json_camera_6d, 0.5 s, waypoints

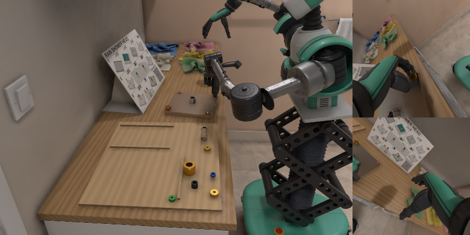R 201 -403 1495, 3 87 49, -99 -2 10, 96, tips 15 -12 123, 21 106 124, 4 106 125, -13 107 122, -28 104 102. L 179 -112 1389, 2 87 49, -13 49 -86, 17, tips 16 -31 124, 24 -63 125, 6 -63 124, -9 -40 58, -21 -39 53. Base. Camera 625, -3 -87 -49
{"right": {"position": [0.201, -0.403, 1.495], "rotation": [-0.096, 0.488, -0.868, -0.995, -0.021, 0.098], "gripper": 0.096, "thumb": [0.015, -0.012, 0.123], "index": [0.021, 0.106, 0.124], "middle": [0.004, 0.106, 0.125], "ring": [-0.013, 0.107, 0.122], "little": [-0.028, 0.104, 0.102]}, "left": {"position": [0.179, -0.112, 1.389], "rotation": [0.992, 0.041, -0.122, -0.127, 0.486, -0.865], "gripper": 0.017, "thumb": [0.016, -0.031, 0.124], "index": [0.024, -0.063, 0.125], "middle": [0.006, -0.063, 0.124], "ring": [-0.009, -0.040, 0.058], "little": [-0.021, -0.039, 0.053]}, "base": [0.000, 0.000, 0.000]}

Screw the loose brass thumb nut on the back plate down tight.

{"right": {"position": [0.201, -0.404, 1.495], "rotation": [-0.095, 0.489, -0.867, -0.995, -0.022, 0.097], "gripper": 0.096, "thumb": [0.015, -0.012, 0.123], "index": [0.021, 0.106, 0.124], "middle": [0.004, 0.106, 0.125], "ring": [-0.013, 0.107, 0.122], "little": [-0.028, 0.104, 0.102]}, "left": {"position": [0.179, -0.112, 1.390], "rotation": [0.983, -0.114, 0.142, 0.179, 0.476, -0.861], "gripper": 0.022, "thumb": [0.016, -0.028, 0.123], "index": [0.024, -0.065, 0.125], "middle": [0.006, -0.066, 0.124], "ring": [-0.009, -0.040, 0.059], "little": [-0.021, -0.039, 0.053]}, "base": [0.000, 0.000, 0.000]}
